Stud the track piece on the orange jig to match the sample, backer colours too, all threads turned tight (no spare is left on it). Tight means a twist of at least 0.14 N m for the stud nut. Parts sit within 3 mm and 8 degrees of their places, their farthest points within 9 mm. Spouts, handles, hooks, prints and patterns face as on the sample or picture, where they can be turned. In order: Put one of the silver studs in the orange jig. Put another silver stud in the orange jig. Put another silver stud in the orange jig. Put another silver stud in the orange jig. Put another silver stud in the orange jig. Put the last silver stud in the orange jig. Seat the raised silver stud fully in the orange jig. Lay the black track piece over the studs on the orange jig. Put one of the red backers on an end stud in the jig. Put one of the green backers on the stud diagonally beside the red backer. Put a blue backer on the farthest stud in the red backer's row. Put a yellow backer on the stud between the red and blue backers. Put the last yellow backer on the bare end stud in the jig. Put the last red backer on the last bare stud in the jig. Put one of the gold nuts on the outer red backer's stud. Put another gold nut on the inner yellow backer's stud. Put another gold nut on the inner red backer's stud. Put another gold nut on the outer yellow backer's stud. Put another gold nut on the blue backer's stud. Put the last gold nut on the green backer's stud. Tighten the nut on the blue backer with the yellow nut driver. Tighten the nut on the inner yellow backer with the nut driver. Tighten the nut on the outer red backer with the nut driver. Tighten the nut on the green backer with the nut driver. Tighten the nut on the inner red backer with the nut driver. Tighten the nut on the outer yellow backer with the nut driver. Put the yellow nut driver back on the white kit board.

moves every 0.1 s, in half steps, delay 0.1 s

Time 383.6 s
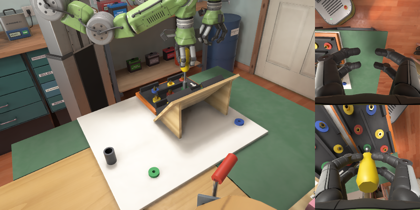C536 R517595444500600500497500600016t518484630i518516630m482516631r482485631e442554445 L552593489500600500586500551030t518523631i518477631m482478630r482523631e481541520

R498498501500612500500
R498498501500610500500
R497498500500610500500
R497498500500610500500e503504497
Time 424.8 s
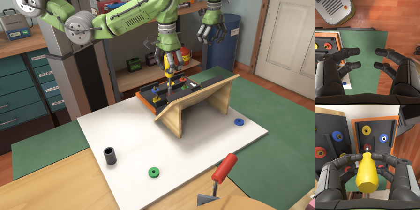C536 R500595434500600500458500591016t518483630i518515631m482516631r482484631e426552443 L552593489500600500586500551030t518523631i518477631m482478630r482523631e481542519

R497498500500560500500
R498498501500560500500
R498498501500560500500
R497498500500560500500
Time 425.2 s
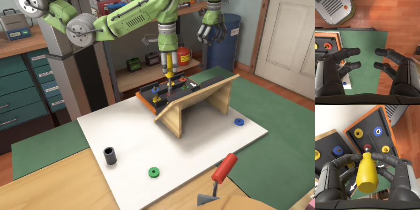C536 R500595434500600500502500600016t518483630i518515631m482516631r482484631e426554443 L552593489500600500586500551030t518523631i518477631m482478630r482523631e481542519

R497498500500560500500
R498498501500560500500e503500500
R498498501500560500500
R497498500502560499500
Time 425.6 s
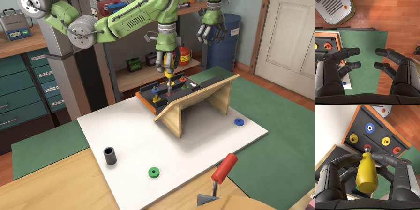C536 R500595434500600500544500590016t518483630i518515631m482516631r482484631e427555443 L552593489500600500586500551030t518523631i518477631m482478630r482523631e481542519

R497498500502558499500
R498498501500546500500
R498498501500530500500
R498498501500522500500
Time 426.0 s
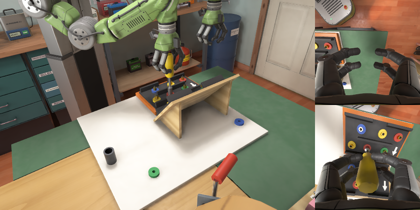C536 R500595434500600500575500566016t518483630i518515631m482516631r482484631e427556443 L552593489500600500586500551030t518523631i518477631m482478630r482523631e481541519

R498498501500522500500
R498498501500522500500
R497498500500522500500
R497498500500522500500
